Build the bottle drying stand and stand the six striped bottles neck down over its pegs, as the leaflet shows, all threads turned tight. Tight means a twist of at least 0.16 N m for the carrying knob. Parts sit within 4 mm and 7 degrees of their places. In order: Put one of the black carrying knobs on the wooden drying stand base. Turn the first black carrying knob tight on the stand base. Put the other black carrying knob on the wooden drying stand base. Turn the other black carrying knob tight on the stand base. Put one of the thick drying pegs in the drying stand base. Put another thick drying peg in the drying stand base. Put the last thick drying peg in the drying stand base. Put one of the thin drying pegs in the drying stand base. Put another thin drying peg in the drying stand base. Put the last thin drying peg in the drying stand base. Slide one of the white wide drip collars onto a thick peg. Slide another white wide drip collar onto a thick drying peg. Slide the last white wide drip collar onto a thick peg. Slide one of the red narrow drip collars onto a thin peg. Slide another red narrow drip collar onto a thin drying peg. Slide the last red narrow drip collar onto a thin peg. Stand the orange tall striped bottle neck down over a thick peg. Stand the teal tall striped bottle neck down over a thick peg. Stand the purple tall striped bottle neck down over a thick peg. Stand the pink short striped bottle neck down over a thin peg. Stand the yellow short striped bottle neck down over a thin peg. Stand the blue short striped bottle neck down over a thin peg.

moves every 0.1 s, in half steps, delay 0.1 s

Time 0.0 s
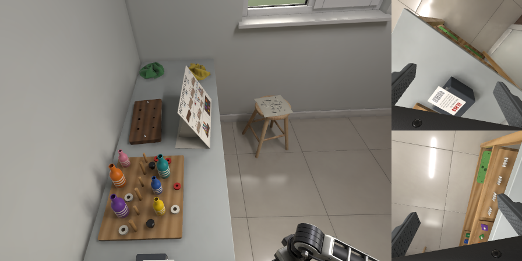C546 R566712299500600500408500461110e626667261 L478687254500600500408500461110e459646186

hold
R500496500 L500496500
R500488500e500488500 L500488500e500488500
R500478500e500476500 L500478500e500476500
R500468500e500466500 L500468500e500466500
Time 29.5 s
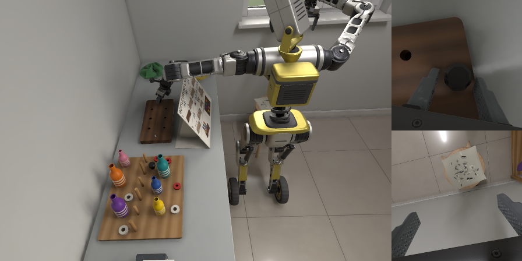C546 R655663606500600500400500498110e697619548 L430739544462591515537500593049e469647479

L498500501498500491500
L499500498493500485500
L499500498488500476500
L499500498488500469500
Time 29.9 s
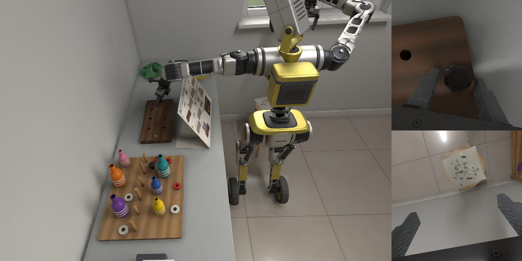C546 R655663605500600500400500498110e697619548 L430739544467594513537500593049e469647481

L498500501487500464500
L497498500487500464500
L500498500490500472500
L502498499492500481500
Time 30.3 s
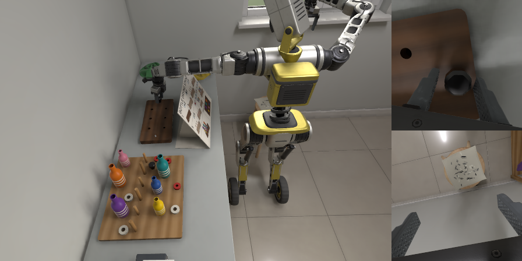C546 R655663606500600500400500498110e697619548 L429738544494600502537500593049e468648492

hold
L500500500
L500500500500500500500
L500500500500500500460
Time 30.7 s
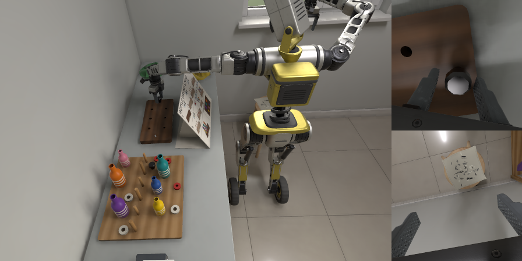C546 R655663605500600500400500498110e697619548 L429738544501600500537500593049e468648494

L500500500500500500460
L500500500500500500460
L500500500500500500490
L500502500500500500490
L500502500500500500490
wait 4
L499504498500542500500
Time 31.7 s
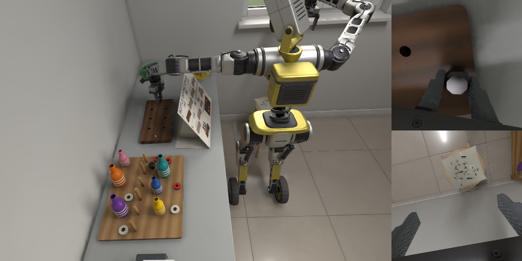C546 R655663605500600500400500498110e697619548 L429738544501600500537500593032e468648494

L499504498500586500500
L500504500500602500500
L500504500502602499500
L500504500502604499500
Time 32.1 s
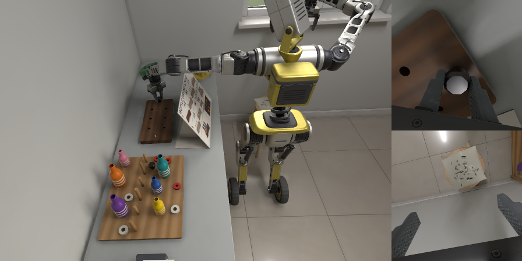C546 R655663605500600500400500498110e697619548 L429738543501600499582500557032e468648494

L501502502502604499500
L501502502502604499500
L501502502502604499500
L504502502502602499500
